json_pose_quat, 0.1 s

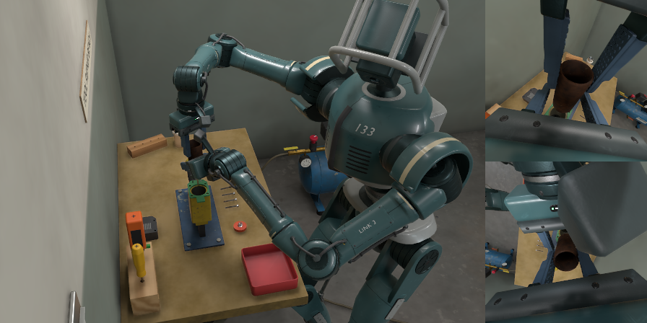R 428 -241 334, 0 0 -100, 97 26 -1, 40. L 428 -245 287, 12 -86 -49, -99 -14 1, 58. Base. Camera 808 826 1147, -35 -71 -61, -89 45 -1
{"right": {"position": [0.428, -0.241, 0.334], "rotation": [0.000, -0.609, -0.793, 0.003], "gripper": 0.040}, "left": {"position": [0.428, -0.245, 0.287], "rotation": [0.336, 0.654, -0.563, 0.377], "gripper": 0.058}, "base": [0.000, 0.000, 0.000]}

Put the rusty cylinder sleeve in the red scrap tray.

{"right": {"position": [0.428, -0.241, 0.335], "gripper": 0.030}, "left": {"position": [0.428, -0.245, 0.270], "rotation": [0.336, 0.655, -0.562, 0.377]}}
